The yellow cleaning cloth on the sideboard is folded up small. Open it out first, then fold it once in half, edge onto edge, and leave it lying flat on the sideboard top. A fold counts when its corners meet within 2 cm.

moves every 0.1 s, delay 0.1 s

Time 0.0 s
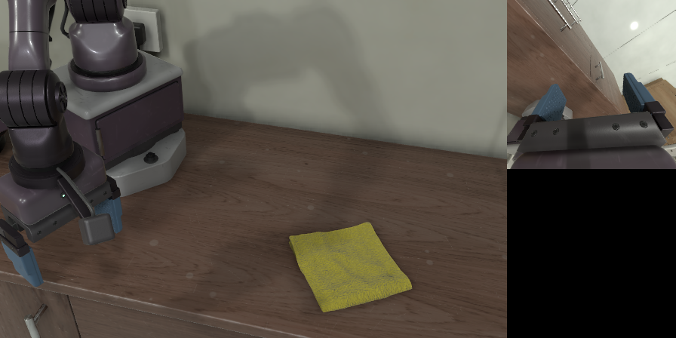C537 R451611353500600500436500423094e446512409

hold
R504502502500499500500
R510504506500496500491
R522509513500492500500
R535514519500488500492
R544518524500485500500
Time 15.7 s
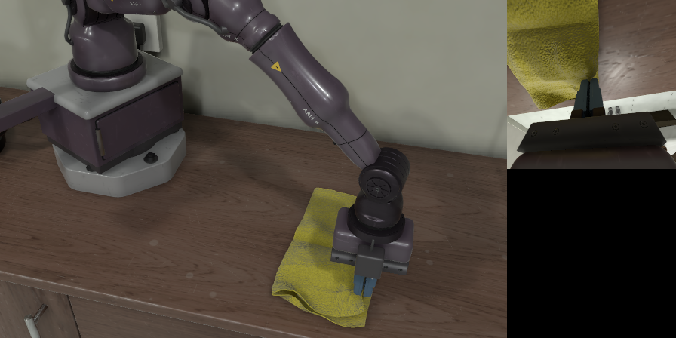C537 R540643368502600500596498474002e486549398

R482475505
R474467507501501502500
R467466509
R462470511500501501500
R457478513500501500500
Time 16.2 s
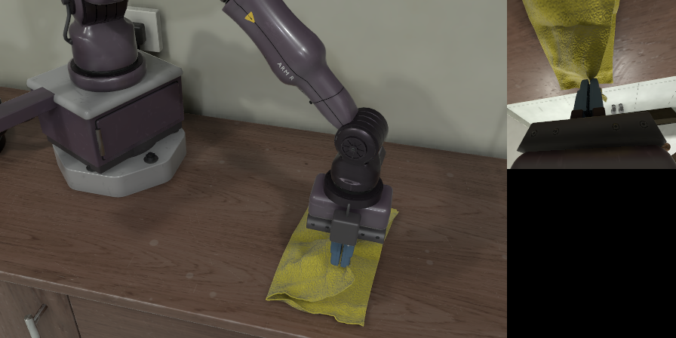C537 R528628372500600500596500472002e475530401

R454486514501502500500
R452495515
R452503515500501501500
R454514514500501501500
R458523513500502500500
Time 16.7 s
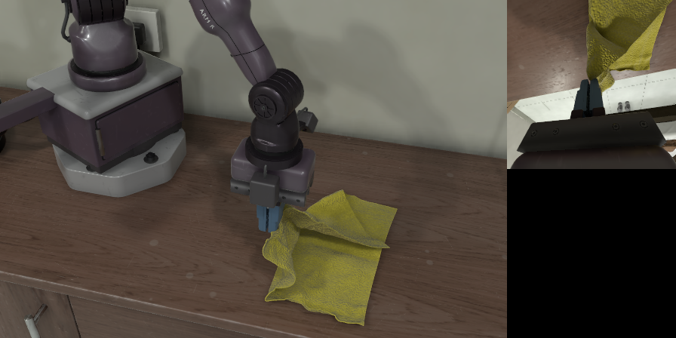C537 R503625380500600500595500469002e462518406

R463530512
R470534511500501500500
R478534508500501501500
R485530505500501501500
R491522502500501500500
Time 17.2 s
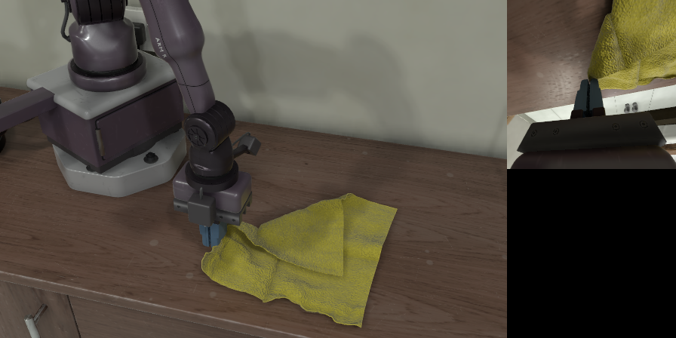C537 R486643386500600500594500467002e464524401

R495514501
R498508501
R499504500500501500528
R501500500
R501497500500500500500
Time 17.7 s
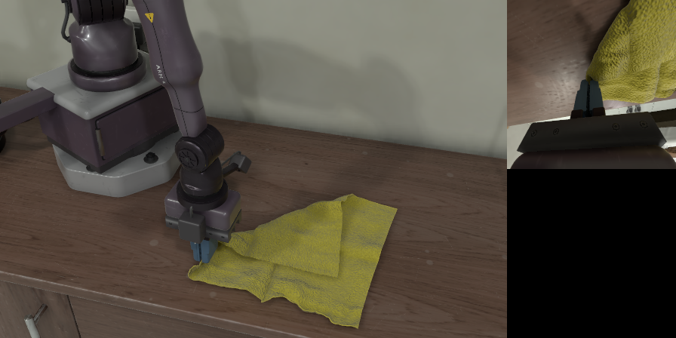C537 R485647386500600500594500466021e466527400

hold
hold
hold
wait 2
R495501500
R489502501
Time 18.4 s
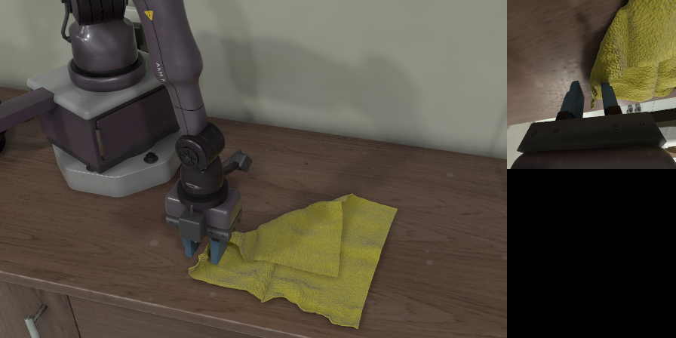C537 R484646386500600500594500466030e466526400

R482503502
R479502503
R487494502500501500500
R500485501500503500500
R515481499500509500500
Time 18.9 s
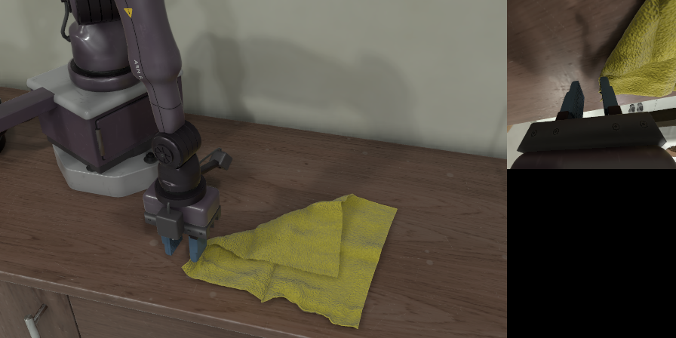C537 R478644387500600500593500465030e462523401

R527483498500517501503
R534490497500525500500
R536498498500531500500
R537502498500533500500
R537502497500534500505
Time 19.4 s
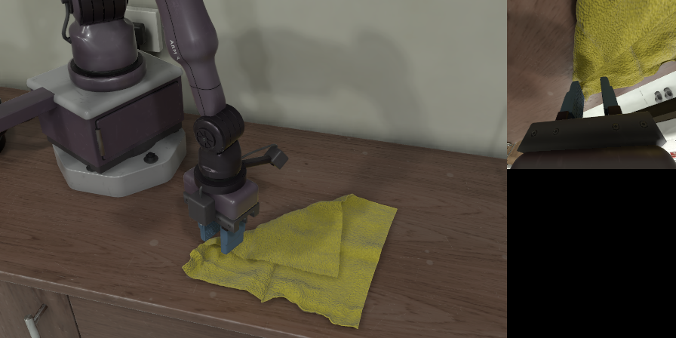C537 R495640386500600500568500426033e471523405

R536502497500534500500
R536502497500534500500e527511511
R537502497500534499500e527511513
R537502498500534499500
R534502498500532500500
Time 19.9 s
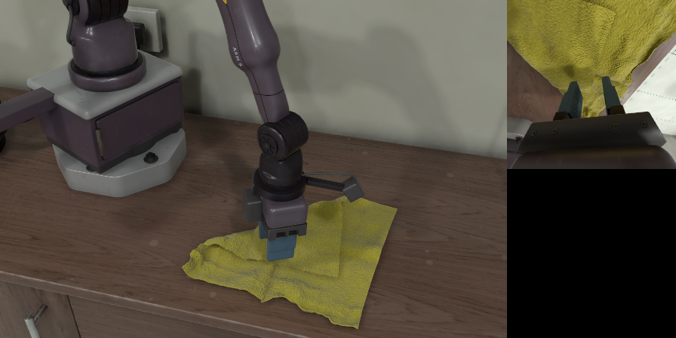C537 R517641384500600500505500400035e485529411

R531502497500529500503
R524501498500522500500
R516501499500515500500
hold
hold
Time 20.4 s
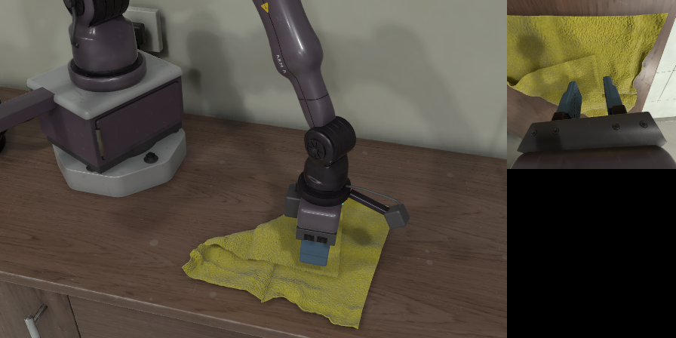C537 R526642383500600500476500403038e492534415

R500500500
hold
R500501500500500500497
R500506498
R499513496499500500500
R499517495
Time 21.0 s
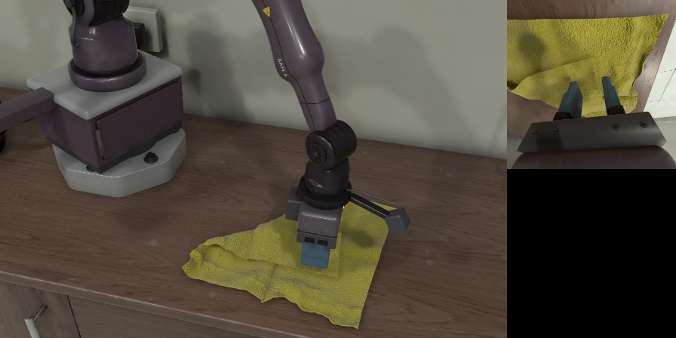C537 R525645382500600500476500403035e493536414

R499518496
R500515498
R500510500
R500505501
R501501503500501500490
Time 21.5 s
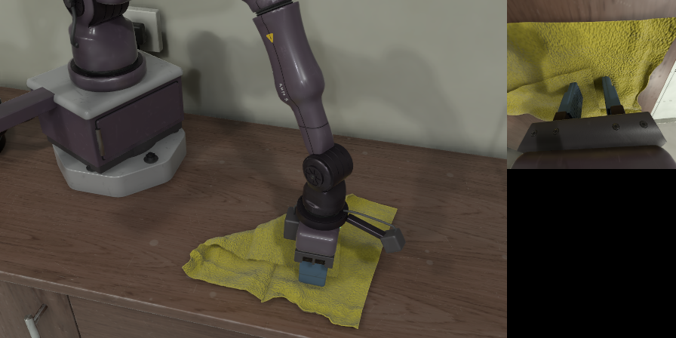C537 R525651381500600500476499403035e494541412

R501500505500501500490
R501500506500500500490
R502500506500500500490
R502500506500500500475
R501500504
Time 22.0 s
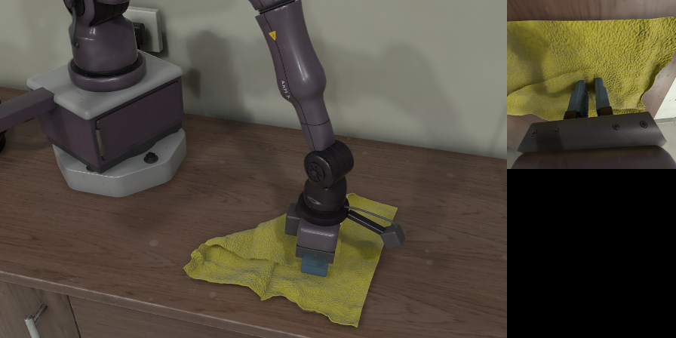C537 R526651384500600500475500403002e495540413

R500500502
hold
hold
R500497501
R500492501
R500486501
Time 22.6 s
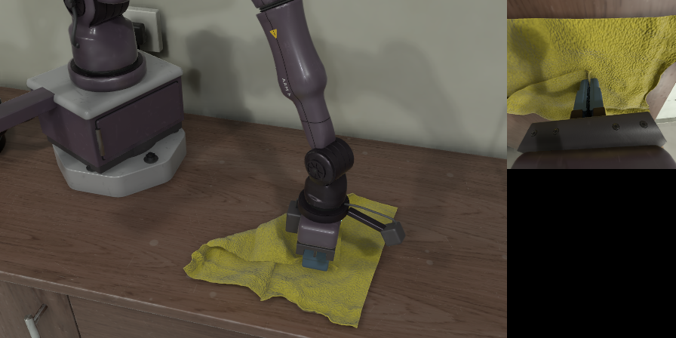C537 R526649385500600500475500403002e495539414

R500483501
R501485501
R501489501
hold
R500498500
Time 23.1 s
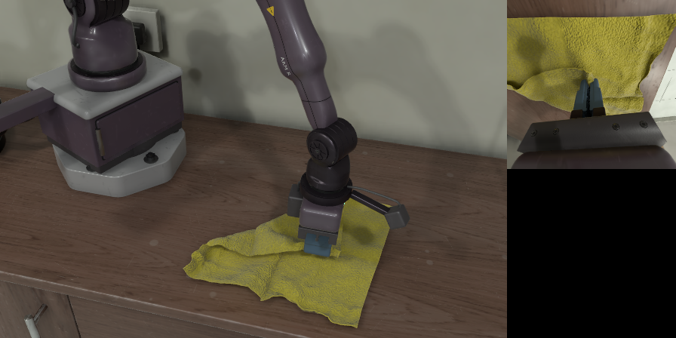C537 R527643385500600500475500403002e493534416

hold
R500500500
hold
R500499501500499500500
R498494505500497500500
R495488511500493500500
R490479520500487500500
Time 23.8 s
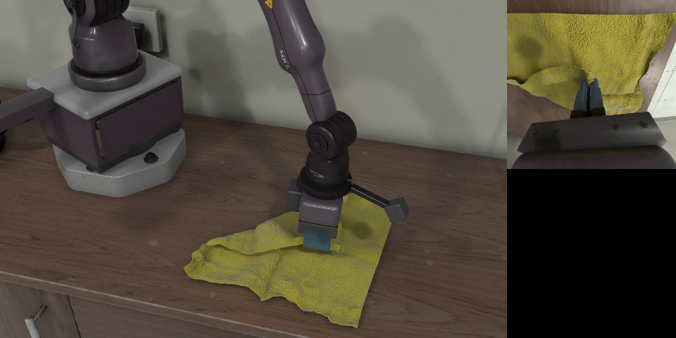C537 R526640388500600500480500402002e492531417

R486472528501482500500
R483472535501479500500
R481478540500478500500
R479487543500478500500
R478496544500478501500
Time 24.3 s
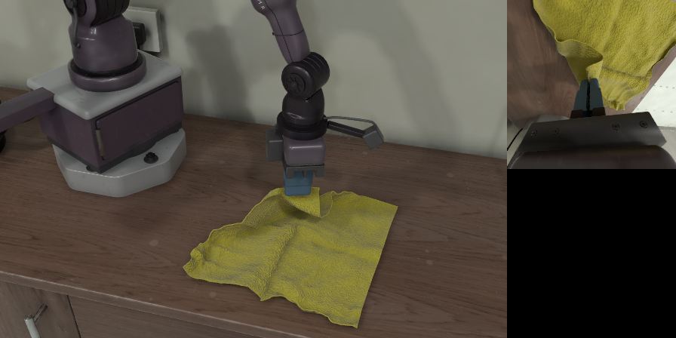C537 R517628407501600500517499401002e482516427

R478505544500478501500
R479514543500478501500
R481523539501478500500
R484529534501479500500
R488530526500481500500
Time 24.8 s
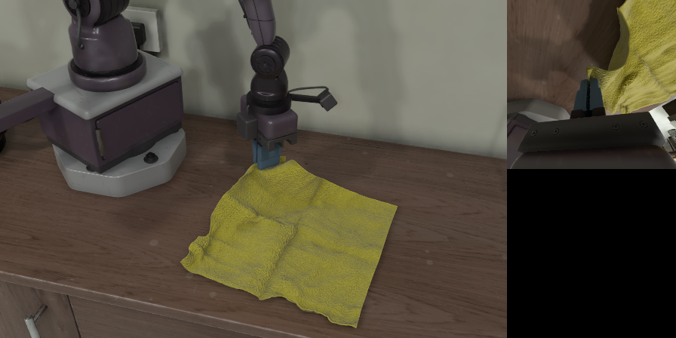C537 R507637428500600500554500416002e486516434

R491528518500484500500
R494521510500489500500
R497513505500494500500
R500507502500497500500
R501504500500499500528
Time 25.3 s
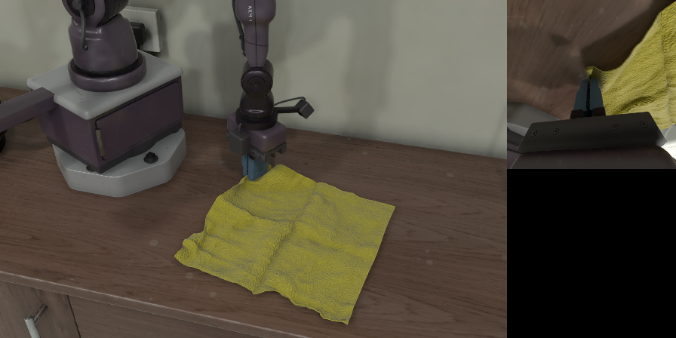C537 R504647434500600500569500427004e495524436

R500500500
R500497500
R500497500
hold
hold
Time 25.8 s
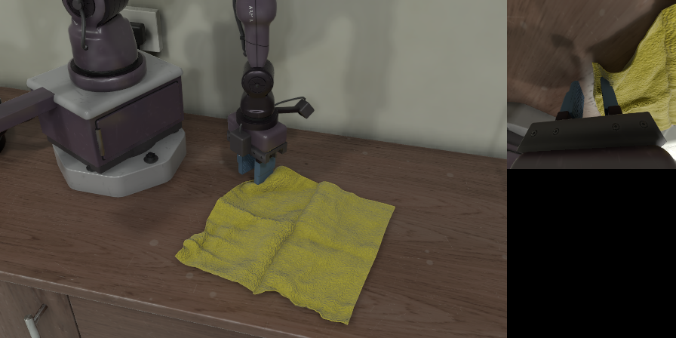C537 R504646434500600500569500427030e494523436

R496502502501500503500
R492504504503500506500
R486502504505500509500
R481498502505500510500
R480489492503499507500
R481481481501497502500
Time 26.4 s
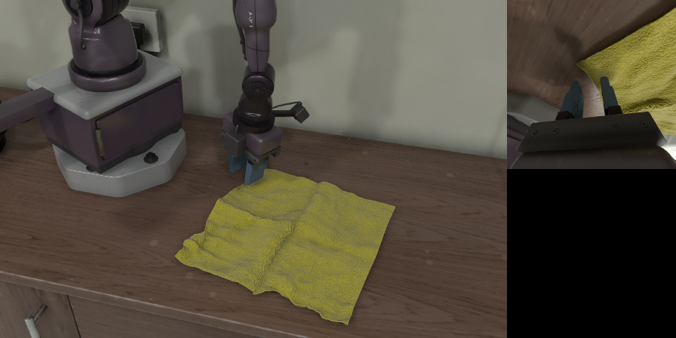C537 R496645434486599507568514428030e492523430

R482482468500494497500
R482489457499491494500
R481496450498488494500
R479501447498485494500
R480503447498485495500
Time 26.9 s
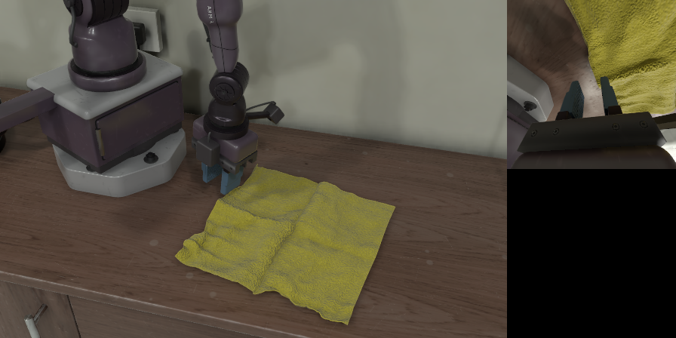C537 R486640411494600503581506442030e476518415

R481504452498487495500
R486503464498491496500
R491501477498494498500
R497500489499497499500
R499500497
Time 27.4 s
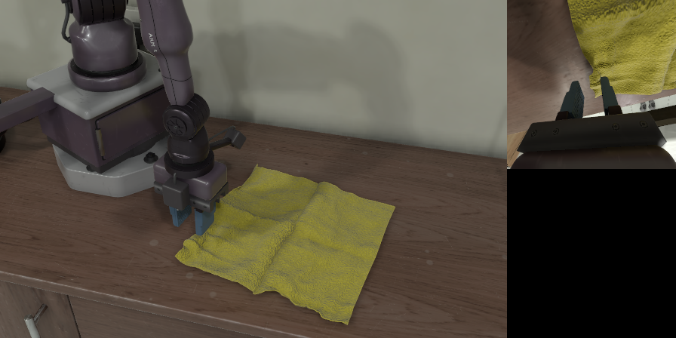C537 R479641395500600500590500455030e464520405

hold
hold
R500507500500500500503
R500514499499500499504
R499519499
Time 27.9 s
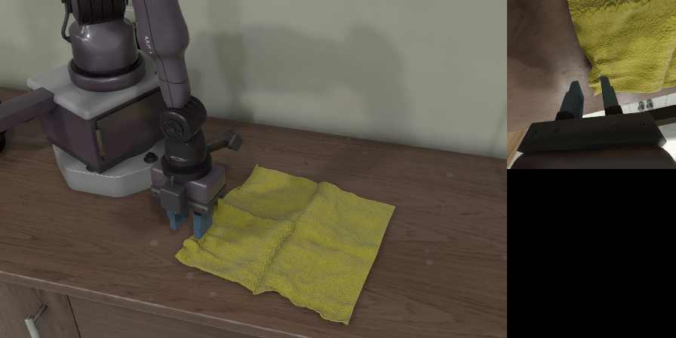C537 R479643395500600500590500455034e467522404

R499519499
R499516499
R500510499
R502505499
R503501499500500500489
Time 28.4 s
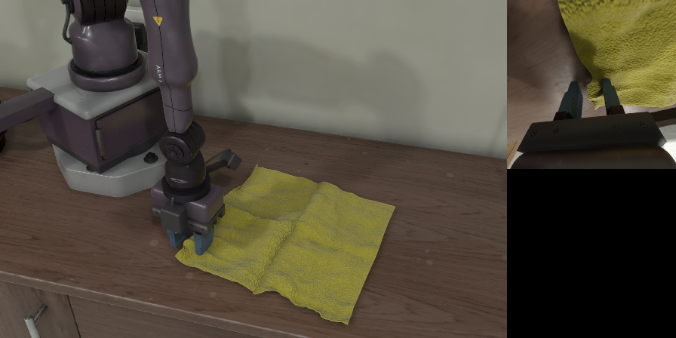C537 R479651394501600499589499455034e472528402

R505500498
R506501498500500500486
R506501497
R506501498500500500494
R504501498500500500494
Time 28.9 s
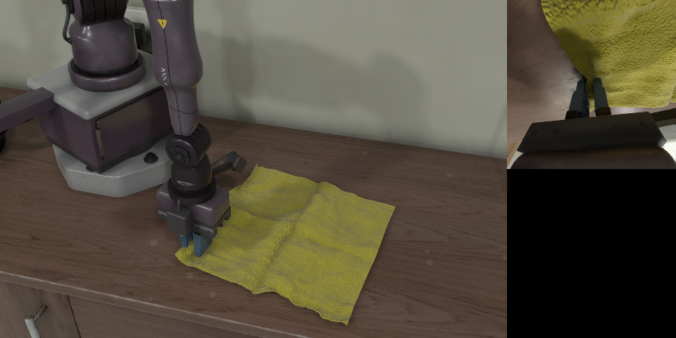C537 R482651393501600499590498456004e472528401

R502501499
R501501499
R501499500
R501493499
R501486499
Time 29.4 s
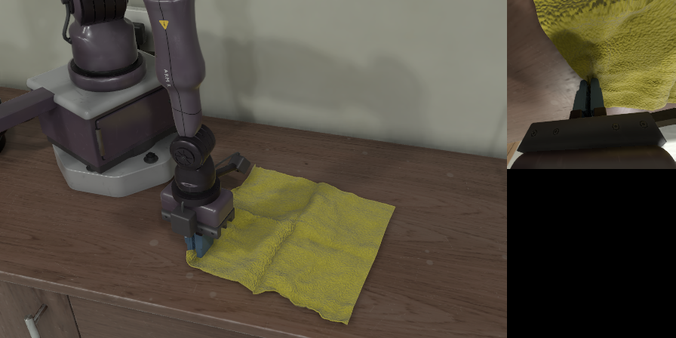C537 R483651393501600499590499456003e471528401

R502482499
R502483500
R500489500
hold
hold
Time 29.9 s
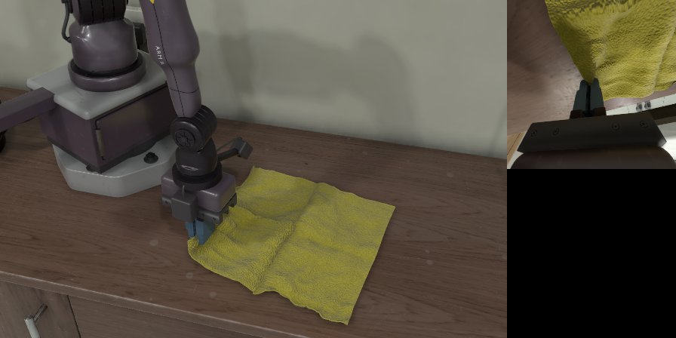C537 R483643393501600499590499455003e466522404

hold
hold
R506494498501500502500
R512486495502500504500
R520476490503500507500e494493505
R528470486505500510500e500495505
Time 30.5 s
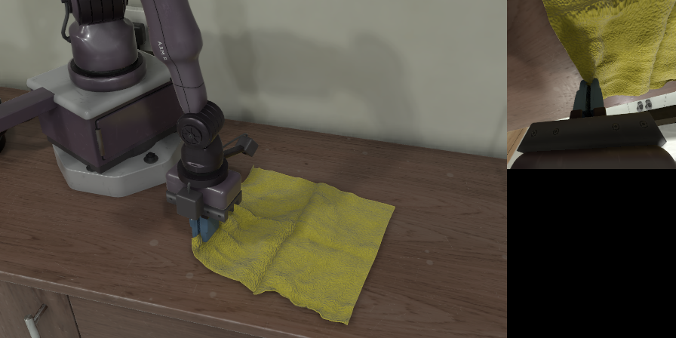C537 R488638390495600502589505455003e464520404

R536471484505500510500e507503501
R540477482505500510500e515512496
R543486480505500510500
R545495479505499510500
R545505479505500510500
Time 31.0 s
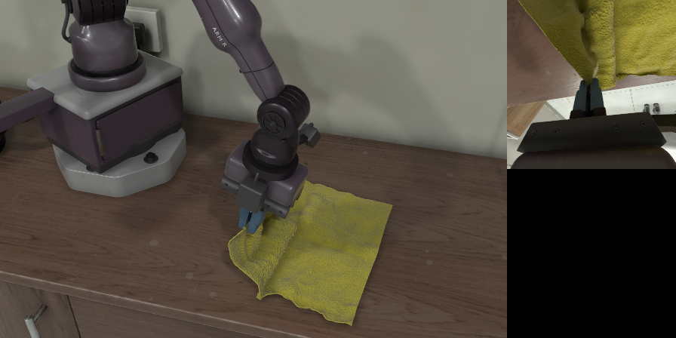C537 R509628380477597512587526457003e473529402

R543513479504500510500
R537521482504500509500
R532527484503500507500
R525530487502500505500
R520531490500500503500
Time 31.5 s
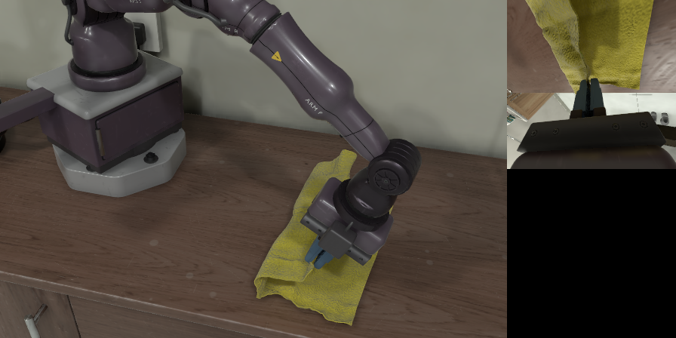C537 R527637371464591519582541460003e491559399

R513526493
R507518495
R503510497
R500504499500500500500
hold
